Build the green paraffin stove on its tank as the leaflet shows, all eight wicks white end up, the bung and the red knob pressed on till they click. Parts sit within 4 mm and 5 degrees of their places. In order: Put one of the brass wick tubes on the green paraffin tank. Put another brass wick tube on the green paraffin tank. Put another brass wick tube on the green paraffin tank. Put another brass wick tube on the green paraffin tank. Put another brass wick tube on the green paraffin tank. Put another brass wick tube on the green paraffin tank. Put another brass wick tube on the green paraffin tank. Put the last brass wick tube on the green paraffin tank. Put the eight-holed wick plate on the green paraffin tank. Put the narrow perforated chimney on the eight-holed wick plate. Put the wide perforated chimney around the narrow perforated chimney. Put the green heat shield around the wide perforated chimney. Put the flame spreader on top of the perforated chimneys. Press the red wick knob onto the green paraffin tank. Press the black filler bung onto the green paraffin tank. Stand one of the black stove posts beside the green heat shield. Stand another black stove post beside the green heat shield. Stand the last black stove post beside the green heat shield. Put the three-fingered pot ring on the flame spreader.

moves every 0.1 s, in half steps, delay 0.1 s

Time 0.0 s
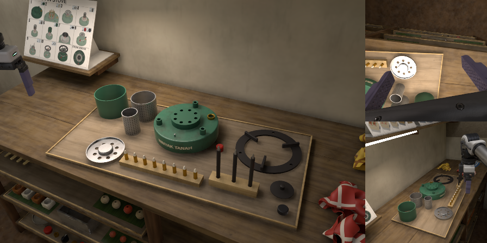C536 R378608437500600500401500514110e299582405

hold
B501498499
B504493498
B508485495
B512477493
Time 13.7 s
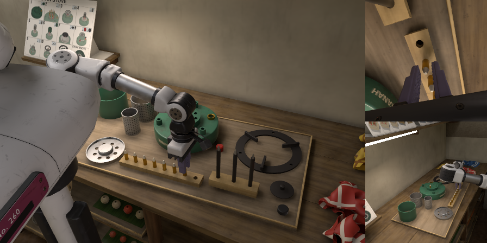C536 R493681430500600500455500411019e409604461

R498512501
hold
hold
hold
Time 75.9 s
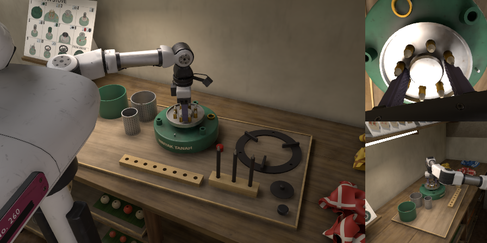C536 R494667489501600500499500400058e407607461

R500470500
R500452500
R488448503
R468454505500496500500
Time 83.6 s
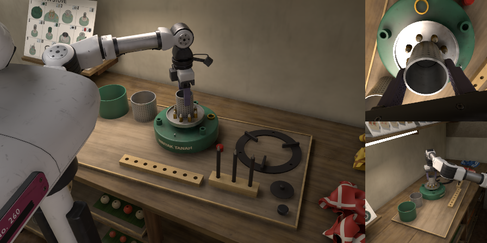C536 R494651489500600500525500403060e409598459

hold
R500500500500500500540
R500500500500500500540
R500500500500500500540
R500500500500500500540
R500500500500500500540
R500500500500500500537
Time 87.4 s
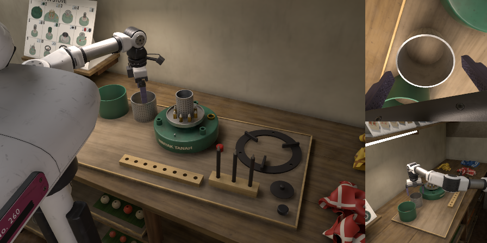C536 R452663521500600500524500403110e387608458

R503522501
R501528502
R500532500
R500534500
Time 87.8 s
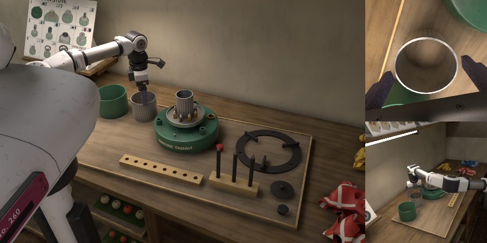C536 R452669521500600500524500403110e387611458

R500528500
R500516500
R499508498
hold
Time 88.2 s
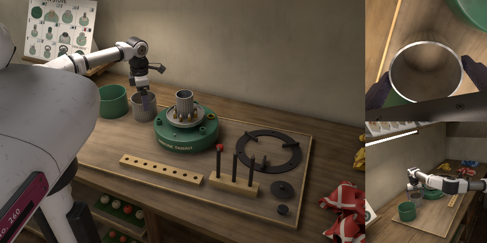C536 R452673521500600500524500403110e387613458

R500500500
hold
hold
R500500500500500500460
R500500500500500500460
R500500500500500500460
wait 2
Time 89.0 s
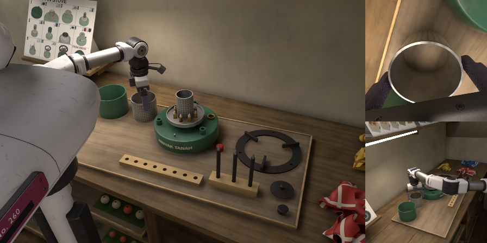C536 R452673521500600500524500403110e387613458

hold
R500500500500500500460
R500500500500500500490
R500498500500500500490
R500492500500500500490
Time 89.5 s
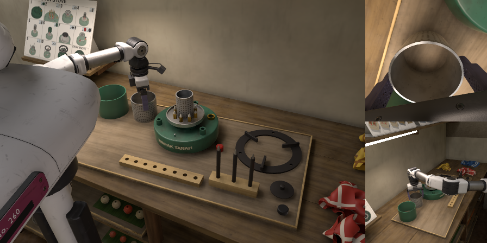C536 R452673521500600500524500403100e387613458

R500480500
R500466500
R500446500
R502424499
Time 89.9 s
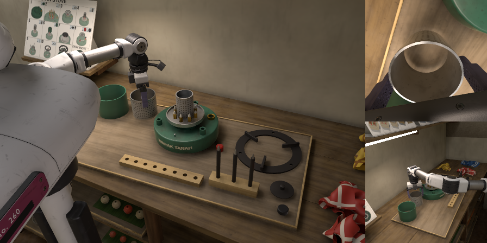C536 R452666521500600500524500403100e387610458

R505406497
R510396494
R520396486
R528398481500498500500
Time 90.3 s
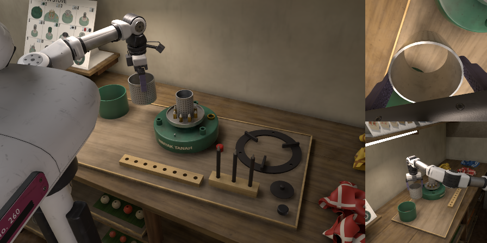C536 R454646520500600500524500403100e391600456

R539406471
R550416462
R563432452
R573450446
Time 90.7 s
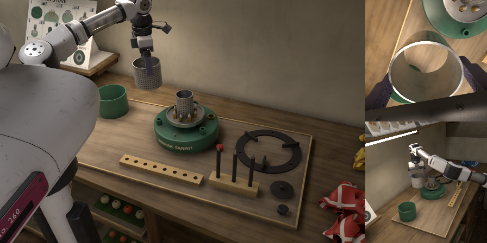C536 R463630513500600500525500403100e396593455

R579468441
R583480436
R585486435
R583492436
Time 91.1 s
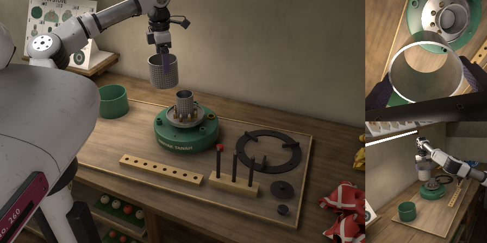C536 R481623499500600500525500403100e406587454

R574500444
R557512455
R537536472
R516570488
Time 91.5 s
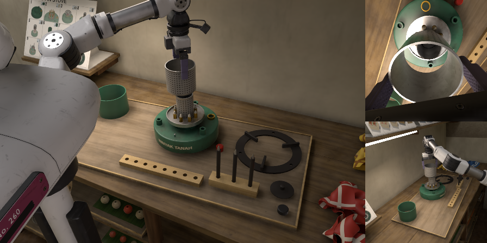C536 R494626489500600500525500403100e412587454

R502584496
R499574498
R499548498
R500524500
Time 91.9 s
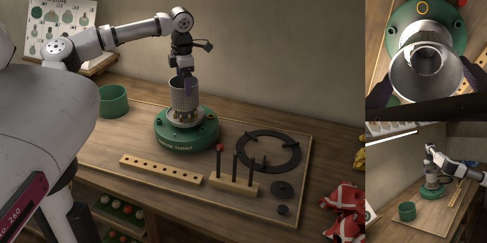C536 R494641488500600500525500403100e410594457

hold
hold
hold
hold
R500504500
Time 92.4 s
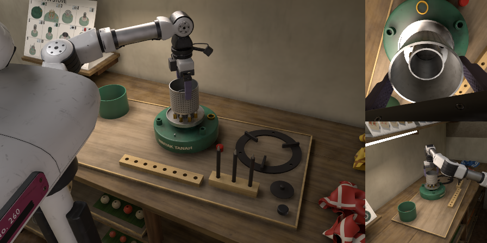C536 R494642489500600500525500403100e410594457

R500508500
R500518500
R500524500
R500528500
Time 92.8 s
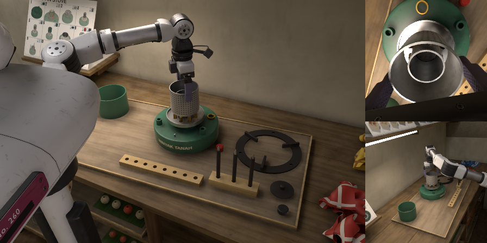C536 R494645489500600500525500403100e409595458

R499526498
R499522498
R500516500
R500510500
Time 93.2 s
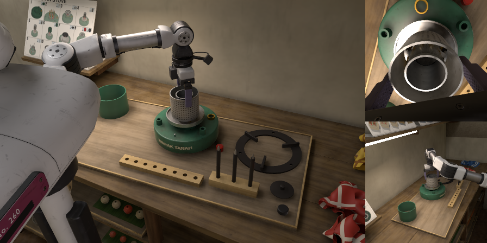C536 R494650489500600500525500403100e409597459

R500506500
hold
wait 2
R500500500500502500510
hold
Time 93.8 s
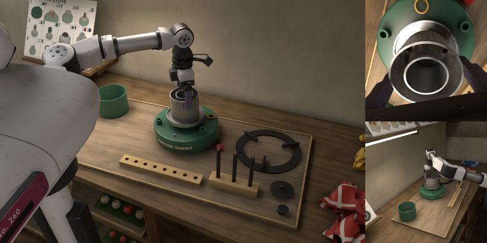C536 R494651489500600500525500403100e409598459

R500500500500500500500
hold
R500494500
R500482500
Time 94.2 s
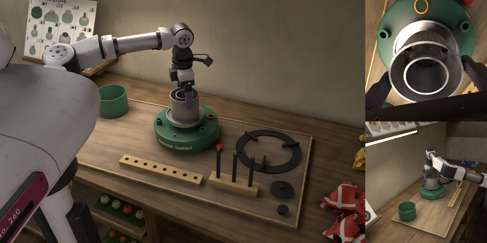C536 R494651489500600500525500403110e409598459

R500468500
R500460500
R490456503
R472458512
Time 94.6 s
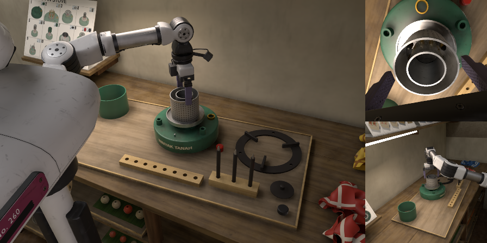C536 R494644489500600500525500403110e409595457

R446470522
R420492533e440492488
R402512538
R399522540
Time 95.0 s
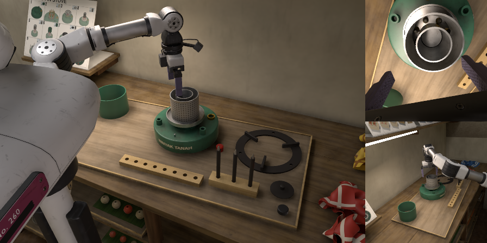C536 R481640494500600500525500403110e398593455

R399526540
R399528540
R398528539
R398528539
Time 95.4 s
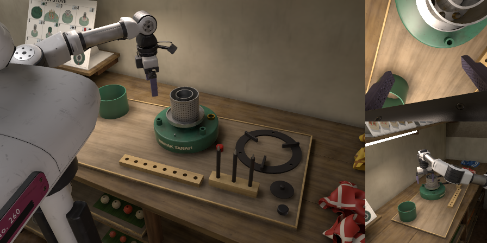C536 R460645502500600500525500403110e383597452

R399528540
R399528540
R399530540
R400532539
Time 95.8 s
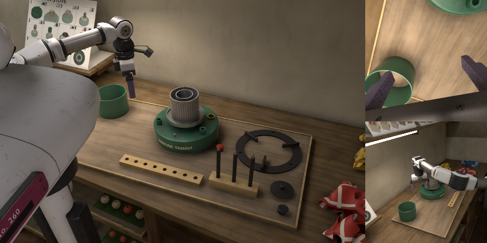C536 R439651511500600500525500403110e372601448

R412536535
R430538527500500500500
R454538517
R481534507
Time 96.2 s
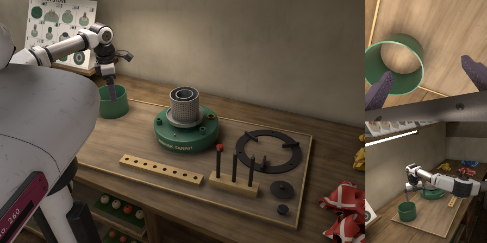C536 R422659518500600500525500403110e366606446

R497526502
R500514500
hold
R500500500
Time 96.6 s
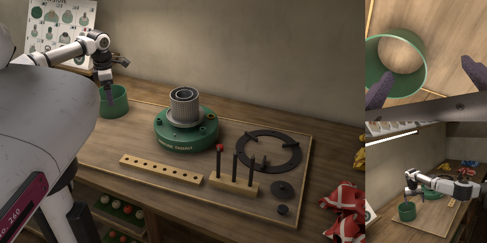C536 R420663518500600500525500403110e365608446

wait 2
R501508502500500500460
R502518503500500500460
R502530503500500500460
R500534500500500500460
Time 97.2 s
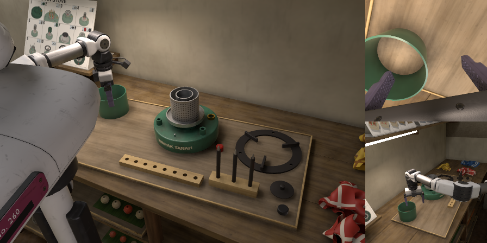C536 R421666519500600500525500403101e365609447

R502526499500500500460
R500514500500500500460
R500504500500500500460
R500502500500500500472
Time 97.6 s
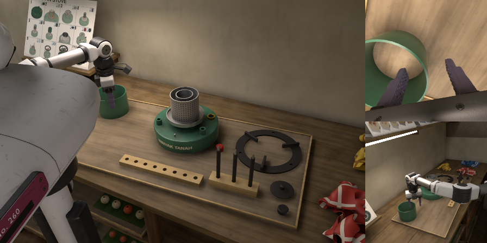C536 R421670519500600500525500403054e365611447

R500500500
hold
hold
hold
R500500500500500500474
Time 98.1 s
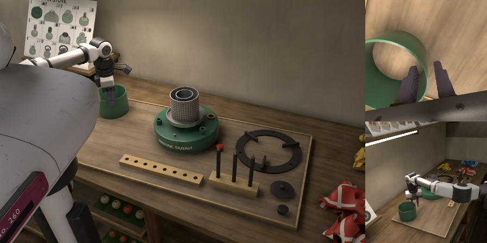C536 R421670519500600500525500403026e365611447

hold
hold
hold
R500496500
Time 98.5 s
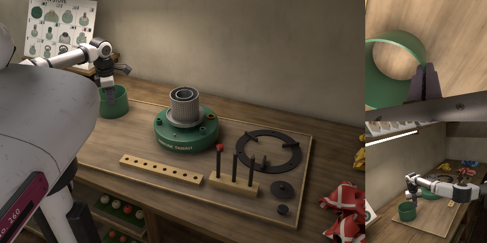C536 R421670519500600500525500403003e365611447

R500492500
R500480500
R500466500
R504444500
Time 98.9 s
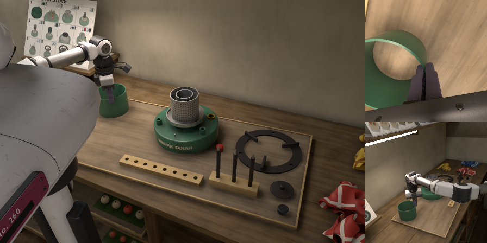C536 R421667519500600500525500403002e365609447

R510420497
R523406487
R540402477
R558410469503500501500
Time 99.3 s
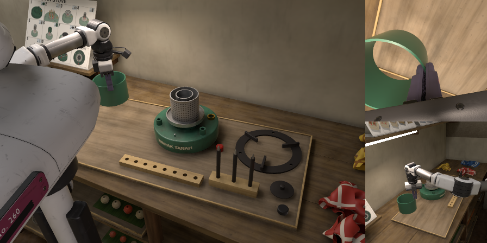C536 R425649516500600500525500403002e368601446

R570422462
R578434455
R585444451
R590452448503500501500
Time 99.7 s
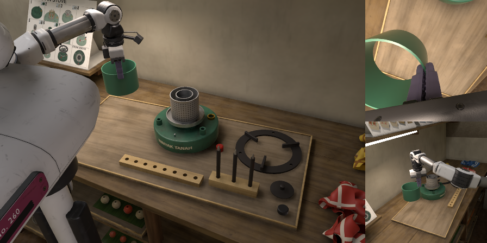C536 R441635507500600501525501403002e375592446

R593458446e542482513
R593460446e546496520
R593464446
R594464448503500501500
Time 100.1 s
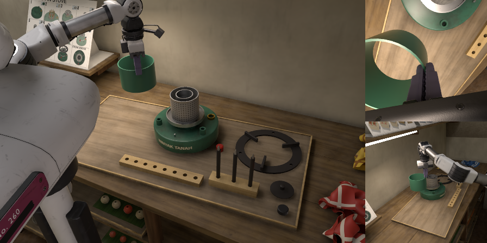C536 R458627496499600502524502403002e382590448

R593464446
R593464446e565488513
R593464446502500499500e571502519
R593472446
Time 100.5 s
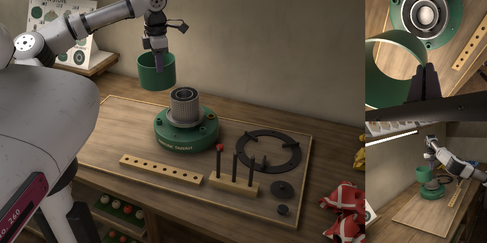C536 R480619483499600503525503403002e399586452

R593484446503500501500
R581506453
R559534466
R533560481
